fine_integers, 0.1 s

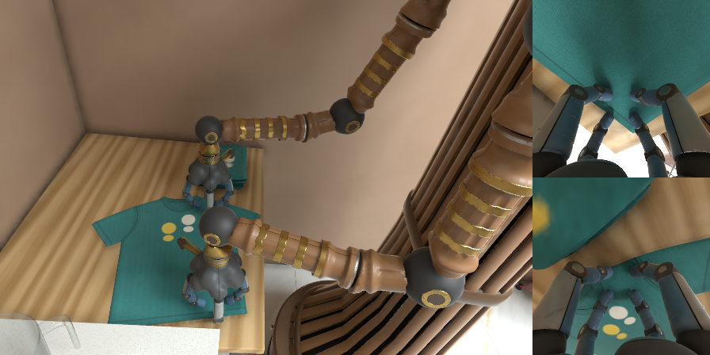R 599 -119 19, 0 0 -100, -29 96 0, 49, tips 0 -34 179, 34 0 179, 0 34 179, -35 0 179. L 499 222 19, 0 -1 -100, 29 -96 1, 49, tips 0 35 179, 34 0 178, 0 -34 178, -34 0 179. Camera 415 692 827, 1 -77 -63, -99 -10 12
59911,-11906,1933,-4536,31074,21,4928,0,-3449,17897,3432,-21,17868,-15,3439,17872,-3462,-23,17876,49909,22235,1935,31031,4542,2,4915,0,3455,17862,3425,-3,17842,0,-3419,17836,-3427,0,17875

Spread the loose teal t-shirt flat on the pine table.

59855,-11905,1655,-4540,31093,2,5011,0,-3491,17829,3411,-17,17886,-7,3416,17888,-3428,-18,17890,49856,22234,1554,31012,4550,-17,5091,0,3463,17946,3525,0,17857,0,-3525,17857,-3500,1,17860
